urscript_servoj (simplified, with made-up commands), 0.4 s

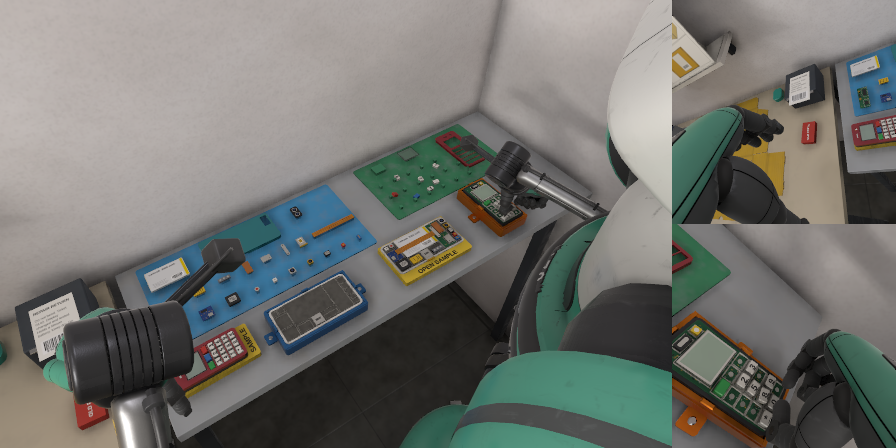R joints -27 12 17 122 -19 -101 96, 213 -446 48, 0 0 -100, -33 -94 0, 4, tips 18 33 106, 18 61 108, 7 43 74, -10 41 66, -22 39 60. L joints 19 52 0 134 49 -99 34, 415 274 340, 0 0 -100, -100 0 0, 96, tips 15 12 123, 21 -106 124, 4 -106 125, -12 -107 122, -28 -104 102. Torso joints 341. Base. Camera 116 328 812, 39 -53 -75, -83 -56 -3
right: servoj([-0.4702, 0.2043, 0.2972, 2.1278, -0.3234, -1.7691, 1.6757])
right: rq_move(245)
right: set_thumb([0.018, 0.033, 0.106])
right: set_index([0.018, 0.061, 0.108])
right: set_middle([0.007, 0.043, 0.074])
right: set_ring([-0.010, 0.041, 0.066])
right: set_little([-0.022, 0.039, 0.060])
left: servoj([0.3395, 0.9126, -0.0007, 2.3387, 0.8527, -1.7271, 0.5904])
left: rq_move(0)
left: set_thumb([0.015, 0.012, 0.123])
left: set_index([0.021, -0.106, 0.124])
left: set_middle([0.004, -0.106, 0.125])
left: set_ring([-0.012, -0.107, 0.122])
left: set_little([-0.028, -0.104, 0.102])
set_torso([0.341])
set_base([0.000, 0.000, 0.0000])

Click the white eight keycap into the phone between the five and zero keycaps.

right: servoj([-0.4409, 0.2168, 0.2863, 2.0944, -0.3153, -1.8160, 1.7462])
right: rq_move(244)
right: set_little([-0.021, 0.040, 0.059])
left: servoj([0.3389, 0.9124, -0.0014, 2.3381, 0.8519, -1.7260, 0.5903])
set_base([0.000, 0.000, 0.0003])
